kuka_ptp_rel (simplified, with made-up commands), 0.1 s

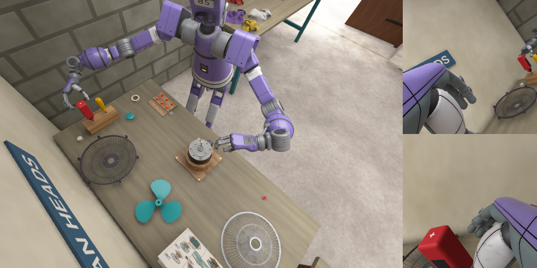R joints 56 50 -3 39 106 -67 -13, 565 -474 188, 26 82 -50, 95 -30 1, 70, tips 15 5 124, 21 90 125, 4 89 125, -12 90 122. L joints 48 54 6 87 113 -81 -53, 493 320 342, 28 -50 -82, -41 71 -58, 46, tips 15 -16 124, 24 -77 126, 6 -77 126, -10 -40 66. Torso joints 485. Base. Camera 868 359 1040, -48 -18 -86, -47 88 8

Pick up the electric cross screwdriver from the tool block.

R: PTP_REL {A1 -0.44, A2 -0.49, A3 -0.80, A4 0.65, A5 0.57, A6 0.97, A7 -0.06}
R: GRIP(69.8)
L: PTP_REL {A1 0.02, A2 0.03, A3 0.03, A4 0.09, A5 0.01, A6 0.02, A7 0.07}
L: GRIP(46.1)
